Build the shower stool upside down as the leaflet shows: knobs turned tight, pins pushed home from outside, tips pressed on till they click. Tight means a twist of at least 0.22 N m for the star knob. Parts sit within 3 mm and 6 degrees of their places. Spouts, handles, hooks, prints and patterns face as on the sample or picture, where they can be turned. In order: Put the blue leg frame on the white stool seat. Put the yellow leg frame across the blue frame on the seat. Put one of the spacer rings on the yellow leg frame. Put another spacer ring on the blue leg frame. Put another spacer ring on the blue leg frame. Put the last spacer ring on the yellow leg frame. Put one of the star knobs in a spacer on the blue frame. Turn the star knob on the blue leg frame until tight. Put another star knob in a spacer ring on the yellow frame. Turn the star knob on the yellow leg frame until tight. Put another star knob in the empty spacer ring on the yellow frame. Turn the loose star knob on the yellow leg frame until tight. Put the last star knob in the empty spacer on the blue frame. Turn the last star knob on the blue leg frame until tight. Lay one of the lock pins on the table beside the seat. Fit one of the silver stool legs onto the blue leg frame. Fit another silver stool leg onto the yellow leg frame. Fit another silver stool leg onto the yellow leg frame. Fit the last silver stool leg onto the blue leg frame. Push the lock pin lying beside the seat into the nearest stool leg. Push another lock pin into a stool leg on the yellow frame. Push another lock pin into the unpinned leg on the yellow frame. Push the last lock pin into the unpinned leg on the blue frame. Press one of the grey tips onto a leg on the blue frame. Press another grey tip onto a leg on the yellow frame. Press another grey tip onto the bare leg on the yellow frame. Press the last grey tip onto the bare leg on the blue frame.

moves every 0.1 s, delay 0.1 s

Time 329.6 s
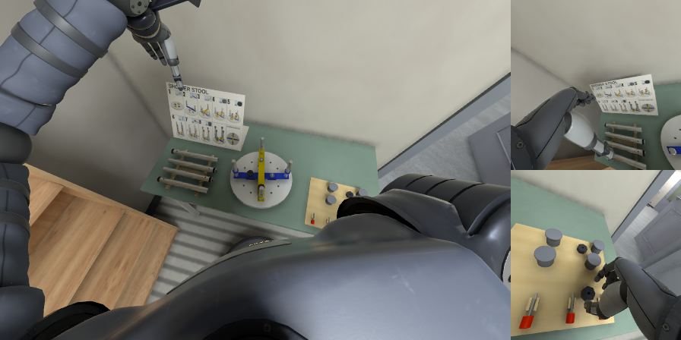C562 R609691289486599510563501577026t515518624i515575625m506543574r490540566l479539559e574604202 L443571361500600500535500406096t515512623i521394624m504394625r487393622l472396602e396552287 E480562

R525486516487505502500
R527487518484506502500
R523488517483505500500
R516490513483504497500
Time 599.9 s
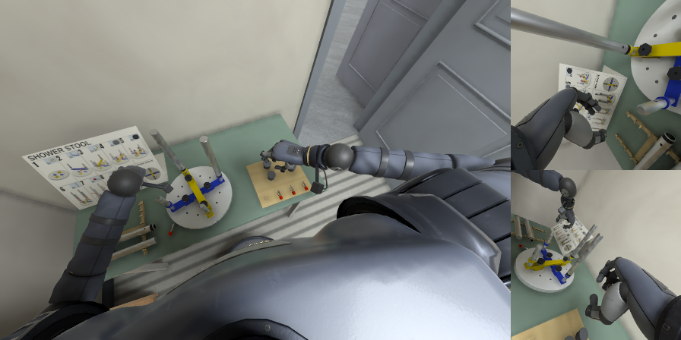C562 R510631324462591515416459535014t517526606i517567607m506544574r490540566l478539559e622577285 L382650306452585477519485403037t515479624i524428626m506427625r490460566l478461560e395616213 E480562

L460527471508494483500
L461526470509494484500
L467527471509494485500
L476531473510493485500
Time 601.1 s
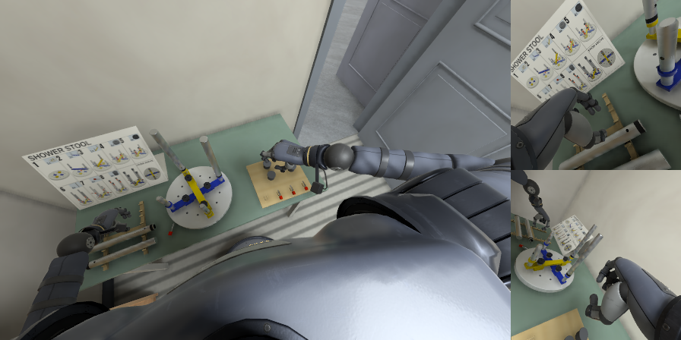C562 R510630325463591515416459535014t517526606i517567607m506544574r490540566l478539559e622577285 L366680283500600500538500408037t515479624i524428626m506427625r490460566l478461560e398611187 E480562

hold
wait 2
L492505492
L484509484
L477512476
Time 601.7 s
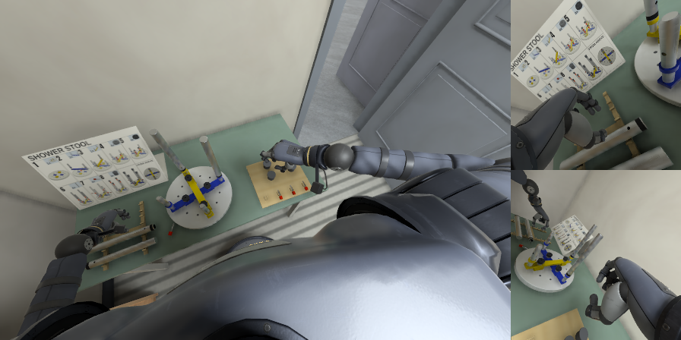C562 R510631324462591515416459535014t517526606i517567607m506544574r490540566l478539559e622577285 L362681280499600500538500408037t515479624i524428626m506427625r490460566l478461560e396609186 E480562

L475514474
L477519477
L482523483
L490524491
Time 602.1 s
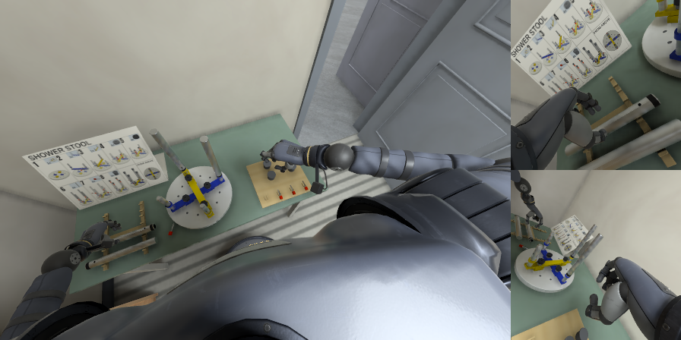C562 R510630325463591516416459535014t517526606i517567607m506544574r490540566l478539559e622577285 L353689271500600500538500408037t515479624i524428626m506427625r490460566l478461560e392604185 E480562

L497524497
L500522499
L501519500
L500512500
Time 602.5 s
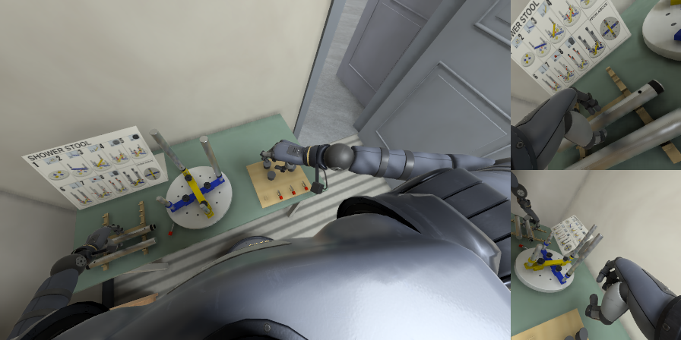C562 R510630325463591515416459535014t517526606i517567607m506544574r490540566l478539559e622577285 L352698270500600500538500408037t515479624i524428626m506427625r490460566l478461560e392607188 E480562

L500505500
hold
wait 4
Lt500495500i500507499m500504500
hold
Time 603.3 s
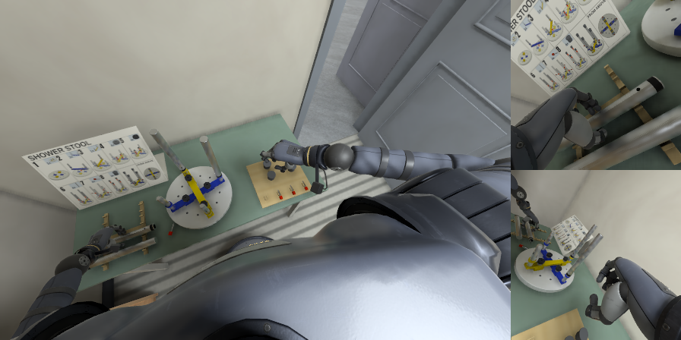C562 R510630325463591515416459535014t517526606i517567607m506544574r490540566l478539559e622577285 L352699270499600500538500408037t515479624i524428626m506427625r490460566l478461560e392607189 E480562

Lt500495500i500506500m500505500
Lt500496500i500504500m500504500
Lt500499500i500499500m500504500
Lt500501500m500505500
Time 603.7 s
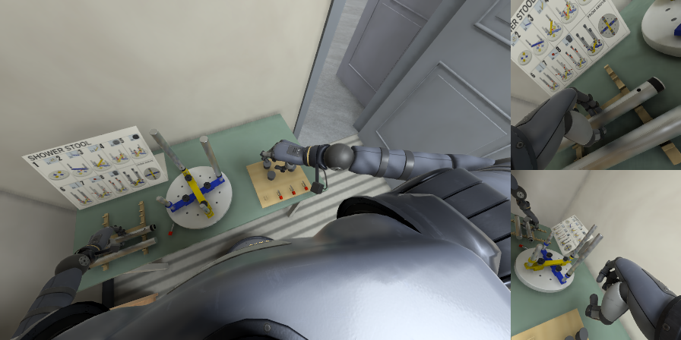C562 R510630325463591515416459535014t517526606i517567607m506544574r490540566l478539559e622577285 L352699270499600500538500408026t515474624i524434626m506433625r490460566l478461560e392607189 E480562

Lt500495499i500504499m500502499
Lt501483496i499510498m500506498r500500497l501499498
Lt503473491i498514496m500510495
Lt503471490i498514496m500512495r500500497l501500497
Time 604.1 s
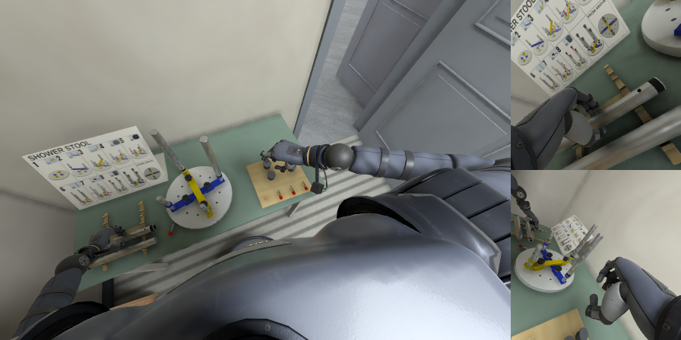C562 R510630325463591515416459535014t517526606i517567607m506544574r490540566l478539559e622577285 L352699270499600500538500408023t515473624i524435625m506434625r490460565l479461559e392607189 E480562

Li498515495m499513494r500500497l501500498
Lr500500497l500500498
Lm499513495r500500497l500500498
Lr500500497l500500498
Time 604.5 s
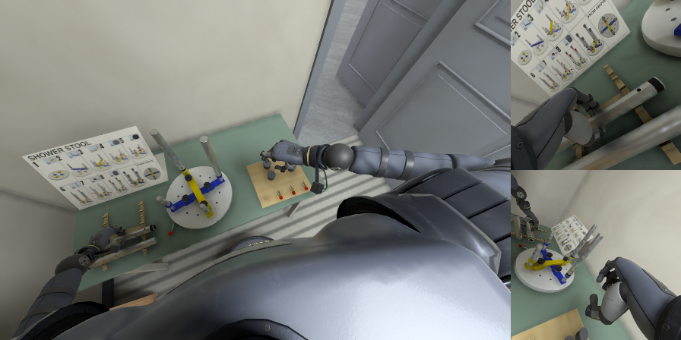C562 R510630325463591515416459535014t517526606i517567607m506544574r490540566l478539559e622577285 L352699270499600500538500408022t515472624i524435625m506435625r490460561l479460556e392607189 E480562

hold
L500493500r500499497l500499498
L500480500
L501467501499501501500
